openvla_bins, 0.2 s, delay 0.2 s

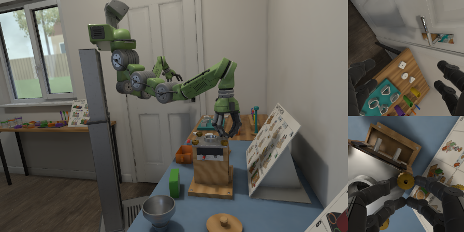R 215 72 865, 9 97 21, 97 -13 21, 23, tips 17 -19 147, 18 20 147, -18 7 143, -18 -8 143. L 23 -277 1896, 50 67 55, 56 -73 39, 98, tips 19 57 147, 18 -57 147, -18 -57 147, -18 57 147. Base. Camera 466, -8 -97 -21

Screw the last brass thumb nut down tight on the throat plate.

128 128 128 128 128 128 65 128 127 128 128 129 128 128 134 130 128 123 130 128 128 128 128 128 128 198 128 128 128 128 128 128 128 128 128 128 128 128 128 128 128
